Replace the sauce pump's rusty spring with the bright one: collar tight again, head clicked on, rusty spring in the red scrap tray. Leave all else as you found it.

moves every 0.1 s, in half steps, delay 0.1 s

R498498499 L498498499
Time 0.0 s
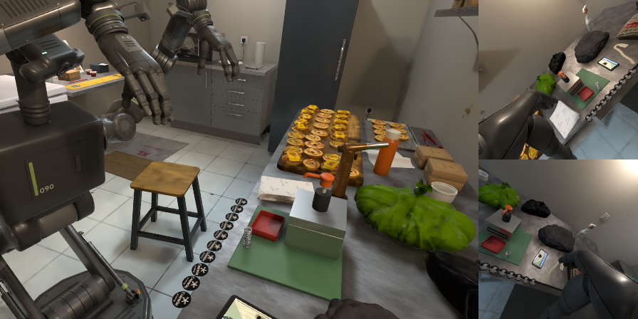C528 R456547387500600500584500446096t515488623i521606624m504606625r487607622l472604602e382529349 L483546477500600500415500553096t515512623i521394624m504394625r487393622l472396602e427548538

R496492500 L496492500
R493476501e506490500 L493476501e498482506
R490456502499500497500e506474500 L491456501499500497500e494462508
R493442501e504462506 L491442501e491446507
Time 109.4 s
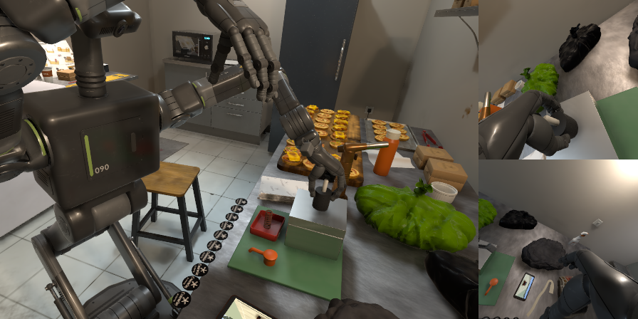C528 R502527368500600500579500438096t515488623i521606624m504606625r487607622l472604602e426514339 L565610417499600500404499528037t516480624i524428625m506427625r490460559l479460554e519545500

L498496499498586499500
L498496499500580500500t500478495r500499498l500499498
L498496499500578500500
L500496500500580500500
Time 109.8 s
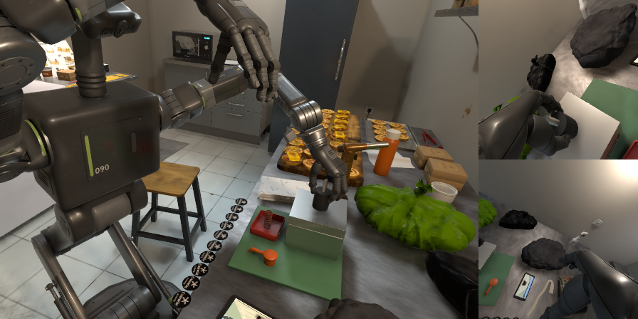C528 R502527367500600500579500438096t515488623i521606624m504606625r487607622l472604602e426514339 L565611417499600500442499581037t516480624i524428625m506427625r490459557l478458551e517548506

L500496500498582499500r499499499
L498496499499584497500
L498496499501586498500
L498498499501596498500
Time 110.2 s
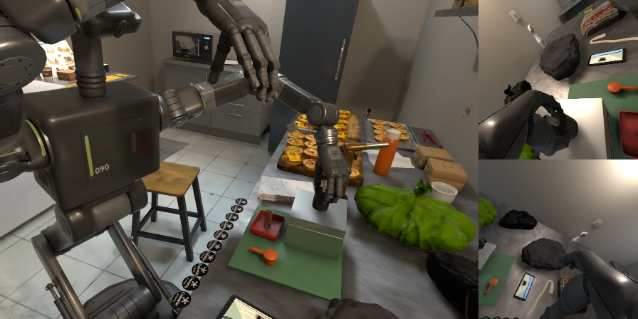C528 R502527368500600500579500438096t515488623i521606624m504606625r487607622l472604602e426514339 L565611417500600500487500599037t516480624i524428625m506427625r490458556l478458551e520553502

L498498499500600500500
L499496497499568502500
L499496497500530500500t498478494r500499500
hold
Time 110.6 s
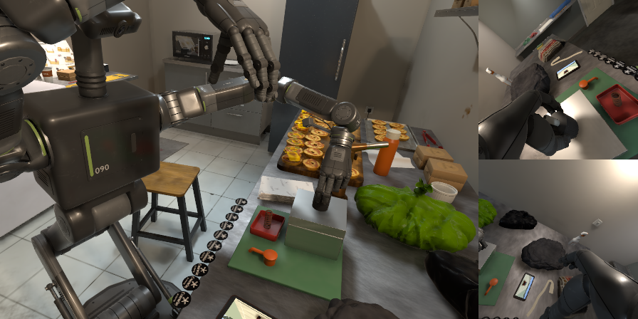C528 R502527367500600500579500438096t515488623i521606624m504606625r487607622l472604602e426514339 L566611417499600499539501592037t517480625i524428625m506428625r490458556l478458551e525555493

L496496498501502498500
hold
hold
Lt499489498i499505499m500505499
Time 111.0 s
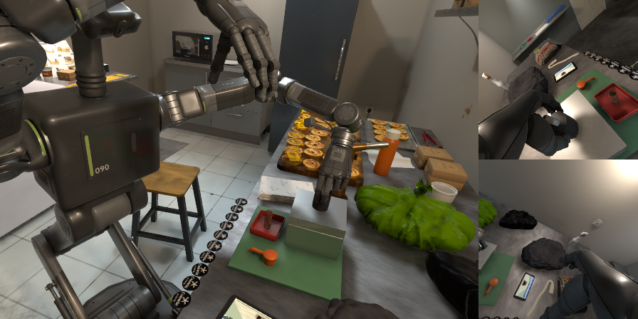C528 R502527368500600500579500438096t515488623i521606624m504606625r487607622l472604602e426514339 L565611417500600499541501591037t516480624i524428625m506427625r490457556l478458551e525555493

L498494499t501500500i500499500m500500501
Lt500501500m500499500
L498494499502494501500t500501500i500498500m500498500
L496496498502458501500t499501500i500498500m500498499
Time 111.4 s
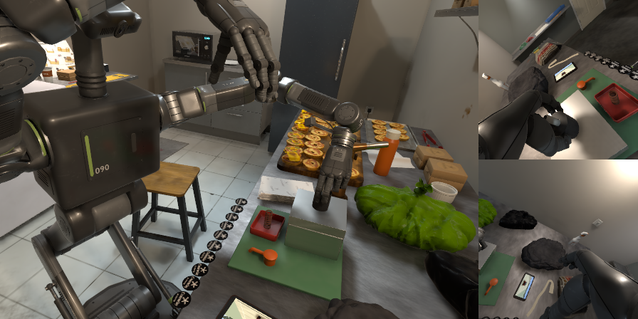C528 R502527367500600500579500438096t515488623i521606624m504606625r487607622l472604602e426514339 L566610417500600499539501592041t517482625i524426626m506426625r490457556l478458551e525554493

L496498500503420499500t499502500i500497500m500497500
L495496502501404498500t499506500i500493500m500494500r500502503l500501503
L496496500500408500500r500503504
L496496498500416500500t499504500i499496500m500496500r500502506l501502506
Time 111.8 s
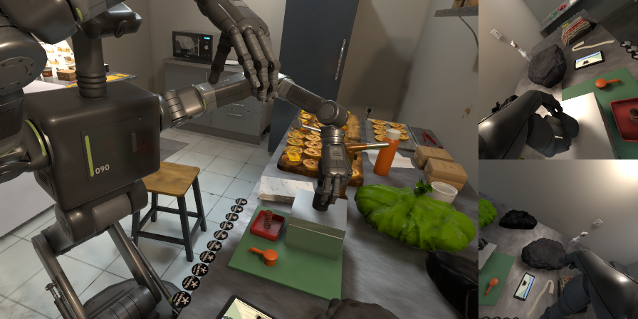C528 R501527368500600500579500438096t515488623i521606624m504606625r487607622l472604602e426514339 L566610418500600500483500598052t516487625i524420626m506421625r490459558l478459553e519552504

L496498498500420500500t500501500l500501503
L496498498498422499500l500500503
L498498499500424500500t500499500r500500502l500500502
L498496499500422500500r500500502e496454474
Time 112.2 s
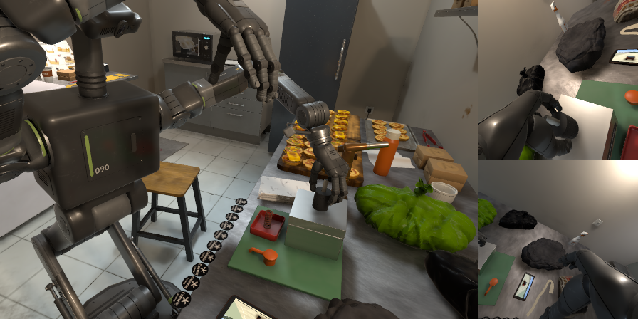C528 R502527367500600500579500438096t515488623i521606624m504606625r487607622l472604602e426514339 L565610417500600500434500575054t515488625i524419626m506419625r490460563l478460557e516543504

L498496499500420500500r500500502e505476472
L498498499500420500500r500500502l501500501e517500470
L498498499500408500500r500500502e523496449
L498496499500394500500
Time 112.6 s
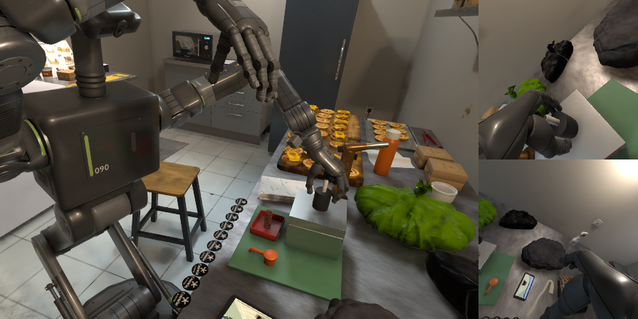C528 R502527368500600500579500438096t515488623i521606624m504606625r487607622l472604602e426514339 L565610418499600500404500528054t515488625i524419626m506419625r490460565l479460559e518540497

L496496498500382500500l500501501
L497496497501380498500
L497498497501378498500e520490385
L498498499502378501500e522514396
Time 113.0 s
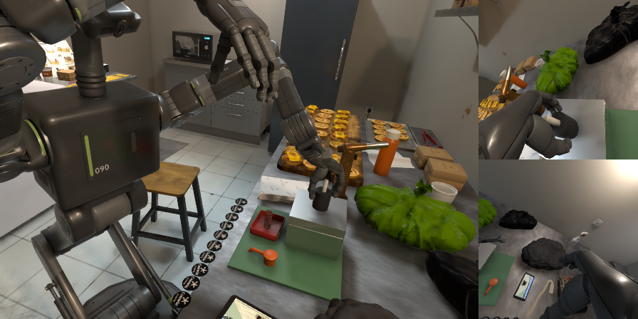C528 R502527367500600500579500438096t515488623i521606624m504606625r487607622l472604602e426514339 L566610417501600500414501449054t515488625i524419626m506419625r490460566l478461559e522534475

L497498501501380503500
L497498501499380502500e515528413
L496498498500412500500
L496498500500458500500e507520477
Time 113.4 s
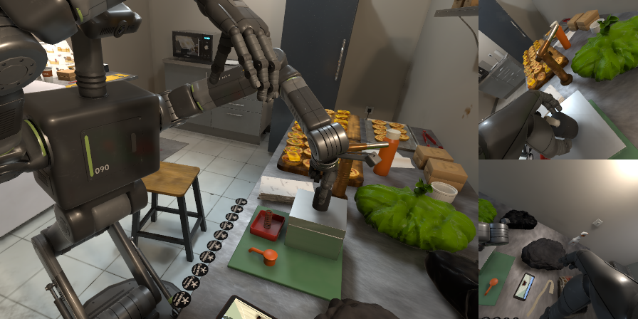C528 R502527367500600500579500438096t515488623i521606624m504606625r487607622l472604602e426514339 L566610417500600500474500403054t515488625i524419626m506419625r490460566l478461559e525538459

L496496500
hold
hold
Lt500496500i500504500m500504500
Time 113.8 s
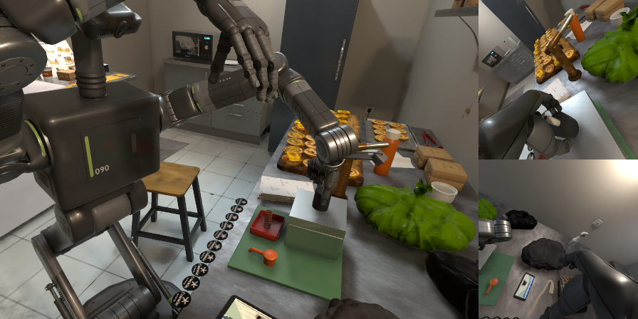C528 R502527368500600500579500438096t515488623i521606624m504606625r487607622l472604602e426514339 L565610417500600500478500402053t515488625i524419626m506419625r490460566l478461559e525539459

L498500499t500495500i500505500m500505500
L498500499i500505500m500505500
Lt500496500i500505500m500505500
Lt500496500i500505500m500505500
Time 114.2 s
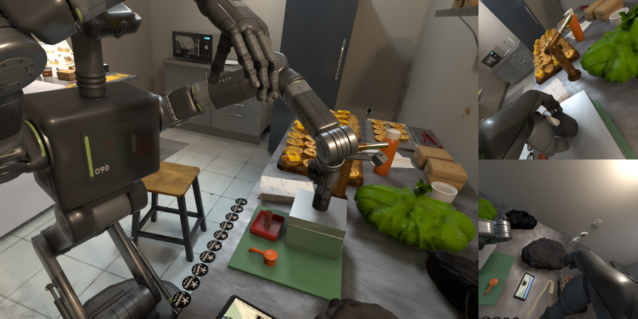C528 R502527367500600500579500438096t515488623i521606624m504606625r487607622l472604602e426514339 L566611417500600500478500402043t516483625i523424626m506424625r490460566l478461559e525540459

Lt499496500i500505500m500505500
Lt500499500i500501500m500501500
L496498498500508500500t500491498i500504499m500504498r500500499l500500499
L496498498500546500500t501483496i499508498m500508497r500500497l501500497
L496498498500590500500t501478495i499511498m500511497
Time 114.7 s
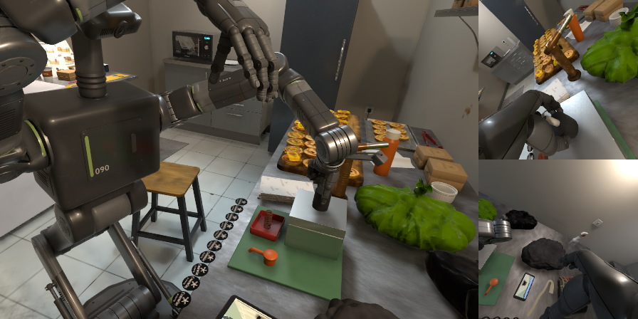C528 R502527367500600500579500438096t515488623i521606624m504606625r487607622l472604602e426514339 L566611417500600500474500403039t516481624i524426626m506426625r490460566l478461559e525539461

L497496501500614500500i499511498r500500497l501499497
L497496501500618500500t501479495i499512498m499512497r500500497l501499497e492500603
L497498501498620499500
L498498499498620499500r500500497l500500498
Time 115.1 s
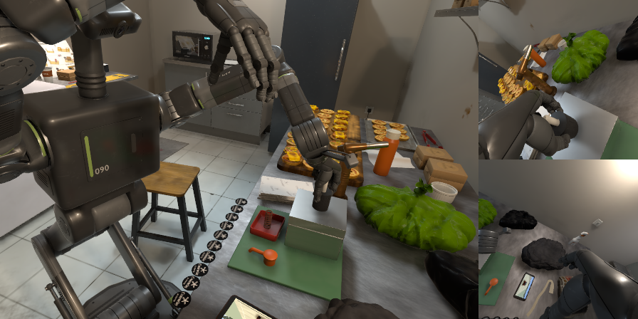C528 R502527368500600500579500438096t515488623i521606624m504606625r487607622l472604602e426514339 L566611417499600500414500449038t516480624i524427625m506427625r490460562l479460555e523538480

L496498498498620499500r500499497l500500498
L496498500500618500500
L497496501500608500500r500499497l500499498
L497498501500596500500e476514557
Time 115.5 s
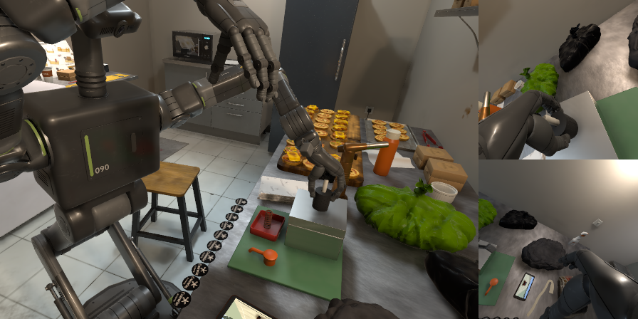C528 R502527368500600500579500438096t515488623i521606624m504606625r487607622l472604602e426514339 L565611417500600500404499529038t516480624i524427626m506427625r490459559l479460553e519545500

L498498499498586499500
L498496499498580499500r500499499l500499499
L498496499498578499500t500483496i499509498m501509497
L500498500500578500500t500485497i499507498m501507498
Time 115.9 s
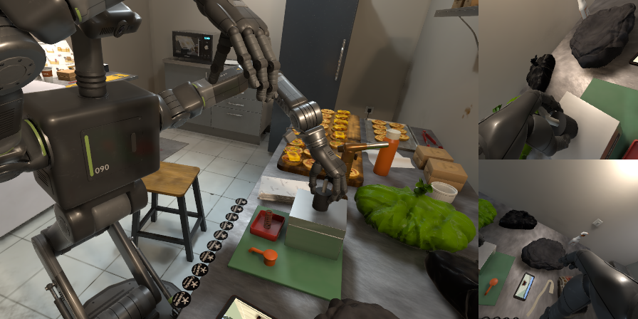C528 R502527367500600500579500438096t515488623i521606624m504606625r487607622l472604602e426514339 L565611417500600500437500577038t516480624i524428626m506427625r490459557l478459551e517548506

L497498501500580500500r499499499
L497496501500584500500
L498496499500588500500t500481496i499509498m500508497
L498498499501596498500t500479495i499510498m499510497r500499500
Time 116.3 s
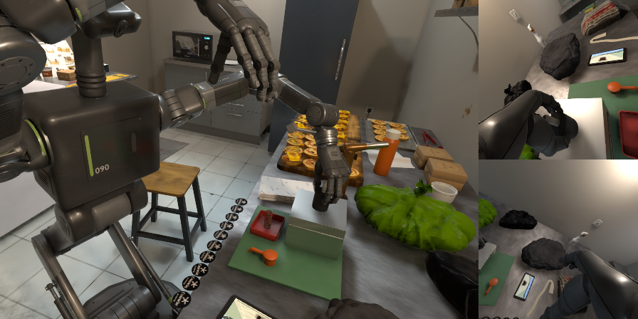C528 R502527367500600500579500438096t515488623i521606624m504606625r487607622l472604602e426514339 L565611417499600500487500599038t516481624i524427625m507427625r490458556l478458551e521553502

L498496499498598499500t500478495i499511498
L496496498498568499500
L496496498500530500500m500510497
L496496498
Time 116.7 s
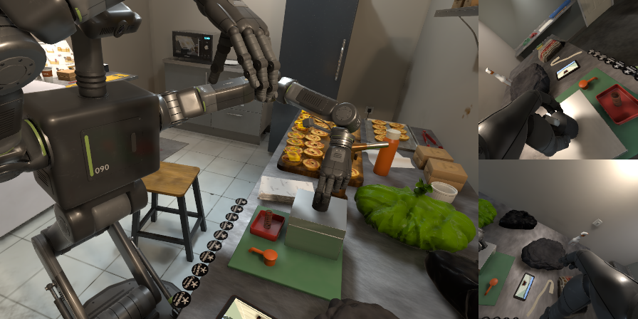C528 R502527367500600500579500438096t515488623i521606624m504606625r487607622l472604602e426514339 L565611417500600499539501592038t516480624i524428625m506428625r490457556l478458551e525555493

hold
Lt499485497i499507499m500507498
L498496499t499492499i499504499m500503499
L498494499t500499500i500501500m500501500
Lt500501500i500499500m500499500
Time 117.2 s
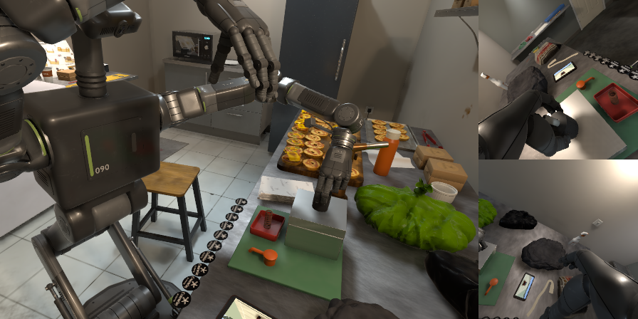C528 R502527368500600500579500438096t515488623i521606624m504606625r487607622l472604602e426514339 L565611417500600500541500591039t516481624i524427625m506427625r490457556l478458551e525554492

Lt500501500i500498500m500498500
L497496501500478500500t500501500i500498500m500498500
L497496501500436500500t500502500i500497500m500497500
L496496500500408500500t499506500i500493500m500494500r500502503l500501503
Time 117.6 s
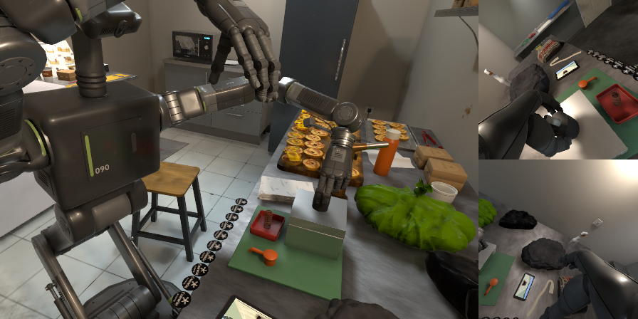C528 R502527367500600500579500438096t515488623i521606624m504606625r487607622l472604602e426514339 L566611417500600500523500597044t517483625i524425626m506425625r490457556l478458551e523554497

L496496500501406498500t499505500i500494500m500494500r500503504
L496498500500414500500t499503500r500502507l501502506
L496498498500418500500
L496498498498420499500r500500504l500500503
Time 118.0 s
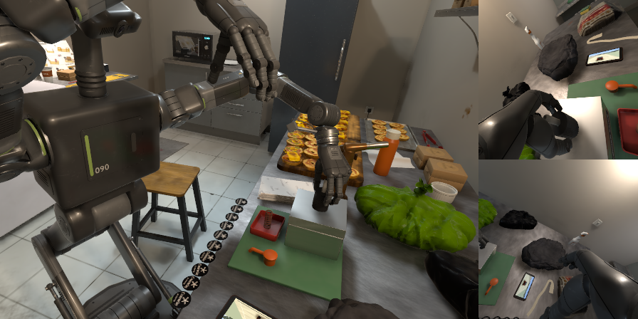C528 R502527368500600500579500438096t515488623i521606624m504606625r487607622l472604602e426514339 L565611418500600500462500593054t516488625i524419625m506419625r490460563l479461556e518549505

L496496498500422500500r500500502l500500502
L498496499500424500500r500500502l500500502
L498496499500422500500r500500502e501464472
L498498499500420500500e512492472
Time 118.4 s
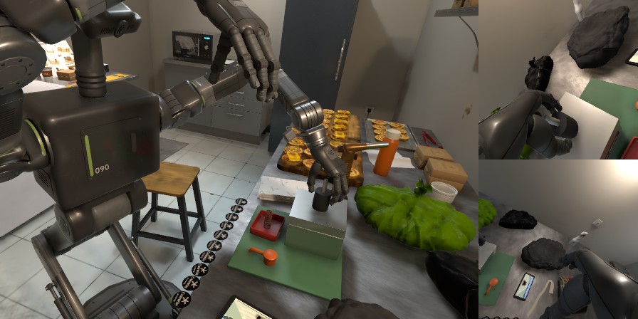C528 R502527367500600500579500438096t515488623i521606624m504606625r487607622l472604602e426514339 L565611417500600500421500561054t516488625i524419625m506419625r490460565l478461559e516540502

L498498499500414500500e520502463
L500498500500400500500
L499496497500386500500e521462403
L497496497501380498500
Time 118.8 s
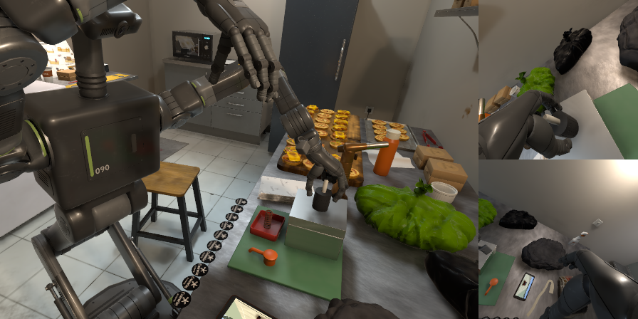C528 R502527368500600500579500438096t515488623i521606624m504606625r487607622l472604602e426514339 L566611417500600499401500489054t516488625i524419625m506419625r490460566l478460559e520536490

L496496498501378498500
L498496499500378500500e521504392
L498498499499378502500
L496500500501378503500e519530408
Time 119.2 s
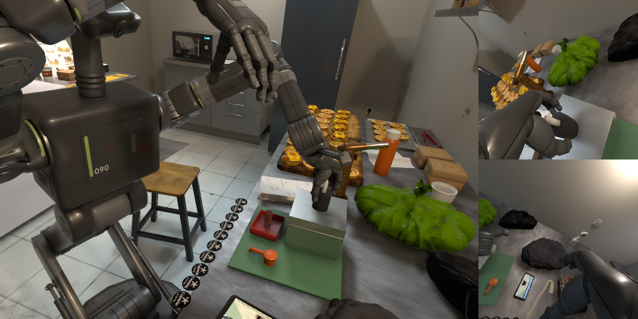C528 R502527367500600500579500438096t515488623i521606624m504606625r487607622l472604602e426514339 L566611417500600499434500425054t516488625i524419625m506419625r490460566l478460559e523535468

L496496498502394501500e516534426
L494498500502436501500
L496498500500476500500
hold
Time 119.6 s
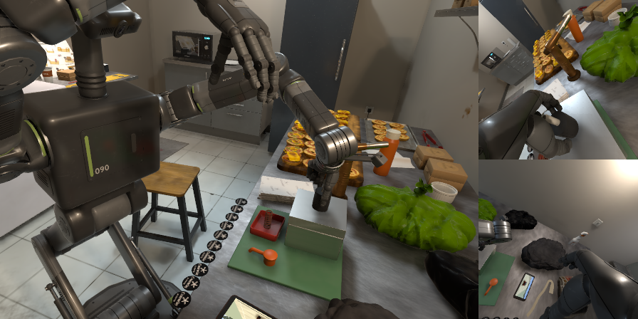C528 R502527367500600500579500438096t515488623i521606624m504606625r487607622l472604602e426514339 L565611417500600500478500402054t516488625i524419625m506419625r490460566l478460559e525540459

hold
L498500499t499499500i500501500m500501500
Lt499495500i500505500m500505500
L498500499
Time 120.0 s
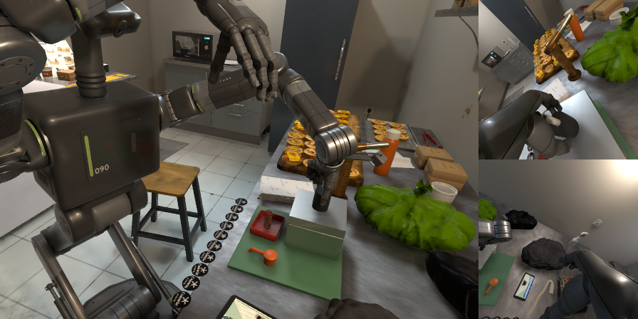C528 R502527368500600500579500438096t515488623i521606624m504606625r487607622l472604602e426514339 L565611417500600500478500402052t515487625i524420626m506420625r490460566l478460559e525540459

Lt500495500i500505500m500505500
Lt500496500i500505500m500505500
Lt500496500i500505500m500505500
Lt500496500i500506500m500505500
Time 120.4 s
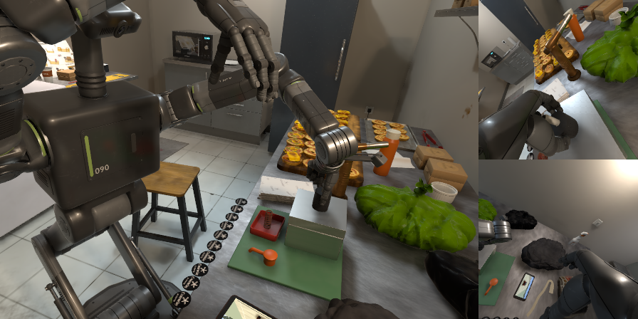C528 R502527367500600500579500438096t515488623i521606624m504606625r487607622l472604602e426514339 L565611417500600500478500402041t515482625i524426626m506426626r490460566l478460559e525540459

L496498498500508500500t501493499i499504499m500503499
L496498498500546500500t502477494i498511497m500510496r500500498l501500498
L498498499500588500500t503463487i498518495m499517493r500500497
L497496501498614499500t504459484i498522494m499520492l501500497
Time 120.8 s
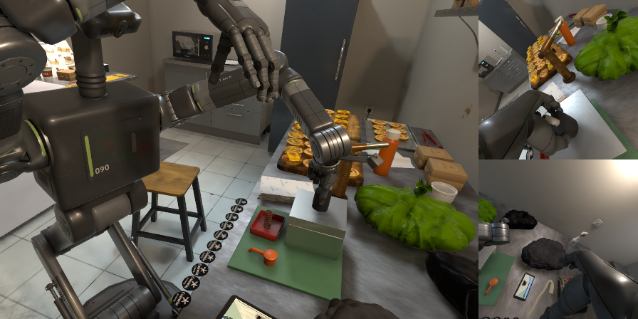C528 R502527367500600500579500438096t515488623i521606624m504606625r487607622l472604602e426514339 L565611417500600500451500413037t515479624i524427625m506427625r490460564l479460558e525538464

L497496501498620499500i498523493m499521492r500500497e491500605
L497496501500618500500t504460484r500500497l500500498
L498496499500620500500l500500498
L498496499500620500500t503460484r500500497l500500498
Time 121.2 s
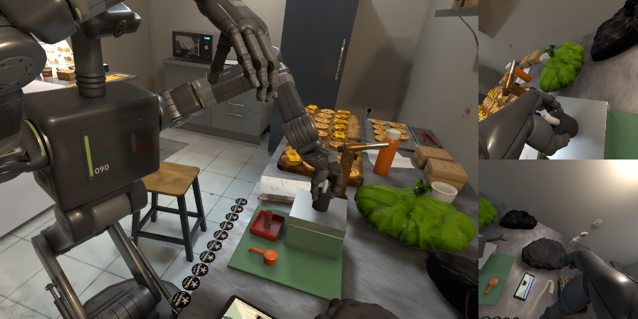C528 R502527368500600500579500438096t515488623i521606624m504606625r487607622l472604602e426514339 L565611417499600500402499479036t516479624i525428625m505428625r490460561l479460555e522539485

L498496499498618499500
L498496499499606497500i497522494r500499497l500499498
L498496499499596497500e475514559
L498496499500584500500
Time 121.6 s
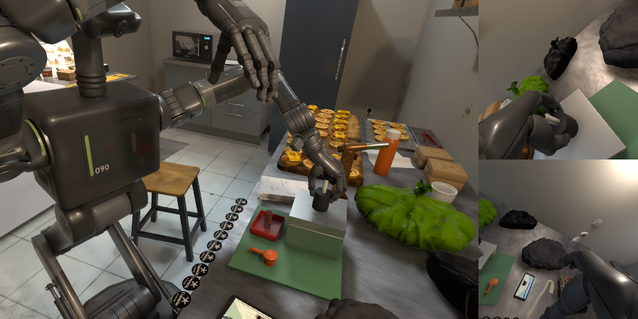C528 R502527368500600500579500438096t515488623i521606624m504606625r487607622l472604602e426514339 L565611418500600500414500551036t515479624i524428625m505428625r490459558l479460553e518546503

L498496499500572500500r500499498l500499498
L498496499498566499500
L496496498498562499500
L496496498500562500500t500459483m501519493r499499499
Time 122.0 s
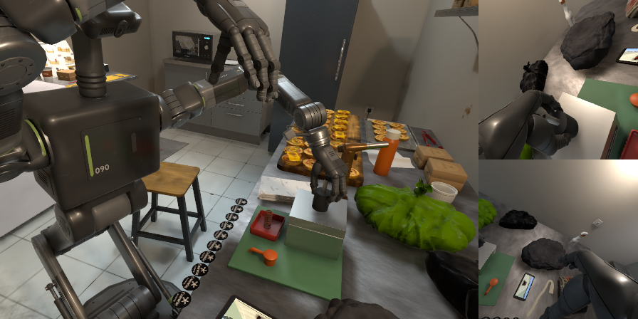C528 R502527368500600500579500438096t515488623i521606624m504606625r487607622l472604602e426514339 L566611418499600500446500584036t519479624i524427625m504429625r490458556l478459551e517549506

L494496498501562498500
L494496498501558498500
L494496498498546499500t495459483i498523493r500499500
L491496496498532499500
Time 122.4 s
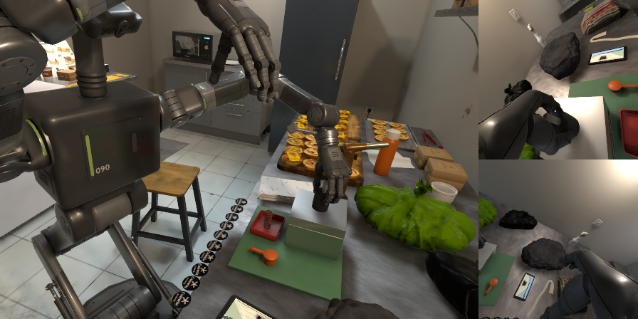C528 R502527367500600500579500438096t515488623i521606624m504606625r487607622l472604602e426514339 L566611418500600500479500598035t526479624i523427625m504431624r490458556l478459551e519552504

L494496500501488498500t488459483m501516494
L496496500503478499500t486459483
hold
Lt488459483
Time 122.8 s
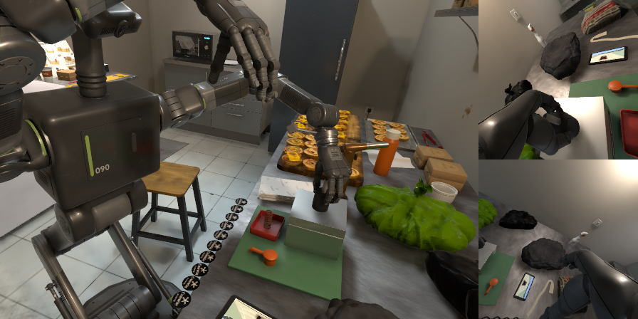C528 R501527367500600500579500438096t515488623i521606624m504606625r487607622l472604602e425514339 L566611418500600500472500596035t523479624i523427625m504430625r490457556l478459551e519552505

hold
Lt495479495i499512498m501509497
L496494498t500499500i500501500m500501500
Lt500501500i500499500m500499500
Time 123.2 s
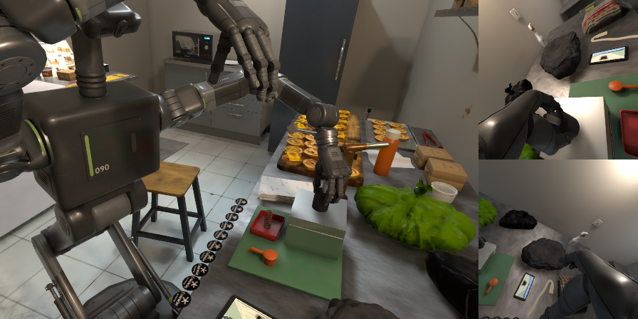C528 R502527367500600500579500438096t515488623i521606624m504606625r487607622l472604602e426514339 L566611418500600500472500596037t524480625i523427626m504430625r490457556l478459551e519552505

L496494500t499501500i500498500m500498500
L496492500t498501500i500498500m500497500
Lt499501500i500497500m500497500
L496484500500502500500t496508500i500492500m501491500r500502503l500500502
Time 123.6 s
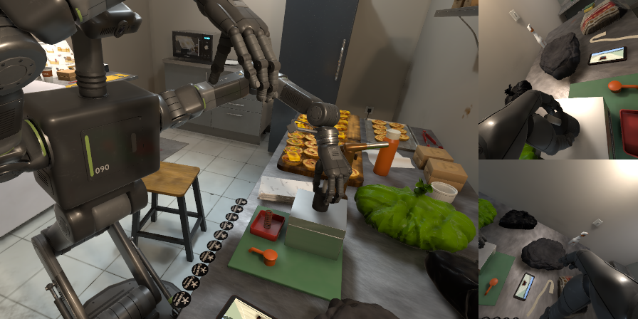C528 R502527367500600500579500438096t515488623i521606624m504606625r487607622l472604602e426514339 L566610418500600500473500596042t523482625i523424626m504427625r490457556l478459551e519551505

L497468501t494508500i500493500m501492500r500503504l500501503
L493454495500502500500t494505500i500497500m502495500r500501505l501502506
L481454488500504500500t495500500r500501503
L461472475500504500500m501500500r500500502l500500503
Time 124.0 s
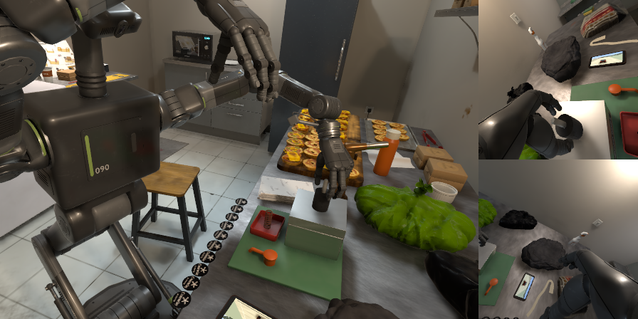C528 R502527367500600500579500438096t515488623i521606624m504606625r487607622l472604602e426514339 L565604417500600500475500597055t517489625i523418626m506419625r490459561l479460556e518549505

L440496457500504500500r500500502l500500502
L425524447r500500502l500500502
L416542441500504500500r500500502
L416552441r500500502
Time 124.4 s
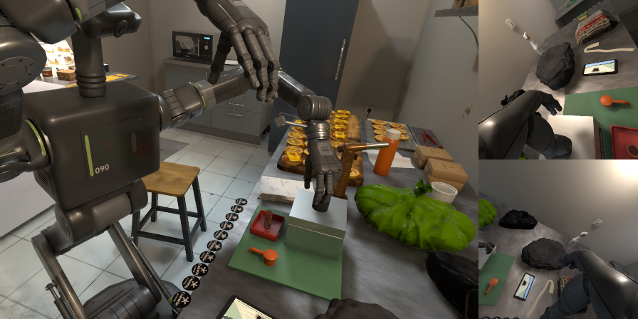C528 R502527367500600500579500438096t515488623i521606624m504606625r487607622l472604602e426514339 L552607407500600500477500597053t515488625i523419626m506419625r490460563l478460558e519546502

L418562442500504500500r500500502l501500501
L423568446r500500502e519488449
L429574451499504502500
L436580456
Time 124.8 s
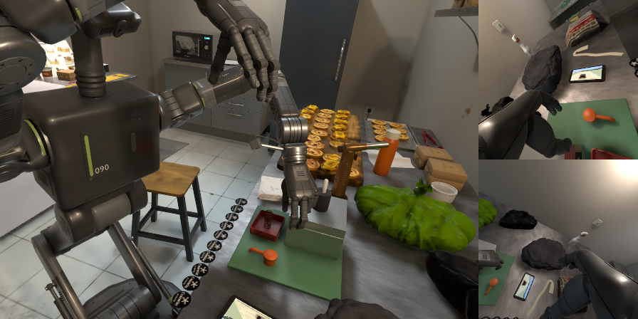C528 R502527367500600500579500438096t515488623i521606624m504606625r487607622l472604602e426514339 L537621396500600501479499598053t515488625i523419626m506419625r490460566l479461559e522543491

L448582463500504500500
L464568476
L478550486498502499500
L491528496498502499500
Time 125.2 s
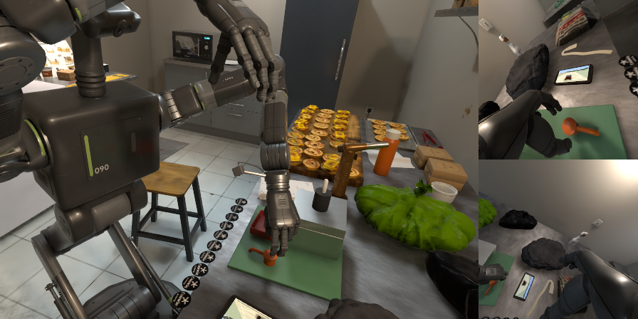C528 R502527367500600500579500438096t515488623i521606624m504606625r487607622l472604602e426514339 L529635391500600501482499598053t515487625i523419626m506419625r490460566l479461559e526545480

hold
hold
hold
L498498499
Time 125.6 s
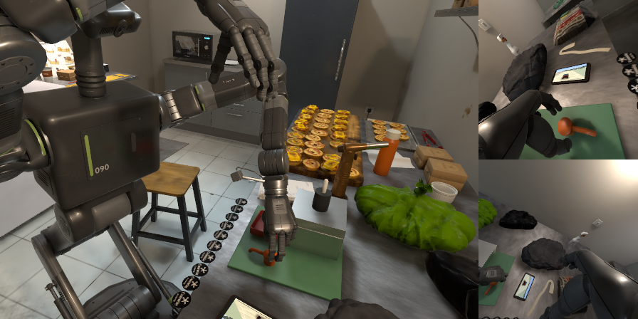C528 R502527368500600500579500438096t515488623i521606624m504606625r487607622l472604602e426514339 L529637391500600500482500598053t515488625i523419626m506419625r490460566l479461559e526546480

hold
L498500499t500498500i500503500m500503500
L501512498t500495500i500505500m500505500
L501524498m500505500
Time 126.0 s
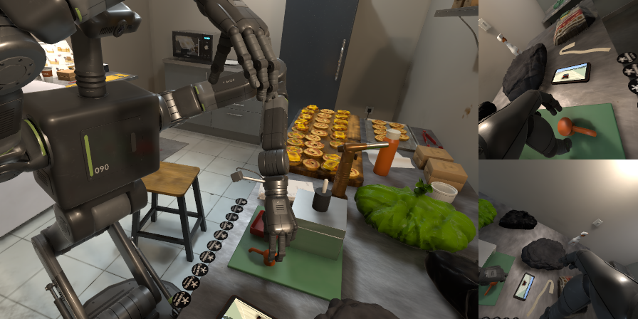C528 R502527367500600500579500438096t515488623i521606624m504606625r487607622l472604602e426514339 L529638390500600500482500598049t516486625i523421626m506422625r490460566l479461559e527546479

L501532498t499495500i500506500m500505500
L498530499t499495500i500506500m500505500
L498522499i500506500m500505500
L497514501t500495500i500506500m500505500
